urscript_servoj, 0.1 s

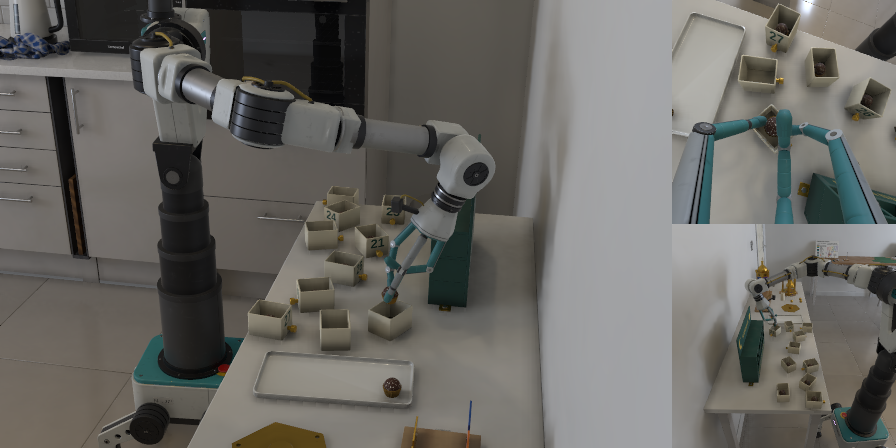R joints 93 52 -105 77 105 -98 -49, 529 -431 77, -42 2 -91, 27 96 -10, 42, tips 0 -36 199, 4 1 197, 37 -21 137. Torso joints 355. Base. Camera 552 -1852 879, -9 90 -42, 100 10 0
servoj([1.6241, 0.9029, -1.8309, 1.3382, 1.8264, -1.7177, -0.8537])
rq_move(194)
set_thumb([0.000, -0.036, 0.199])
set_index([0.004, 0.001, 0.197])
set_middle([0.037, -0.021, 0.137])
set_torso([0.355])
set_base([0.000, 0.000, 0.0000])

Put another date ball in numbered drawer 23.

servoj([1.6185, 0.9010, -1.8334, 1.3373, 1.8202, -1.7125, -0.8565])
rq_move(196)
set_thumb([0.000, -0.030, 0.198])
set_index([0.001, -0.007, 0.195])
set_base([0.000, 0.000, -0.0001])
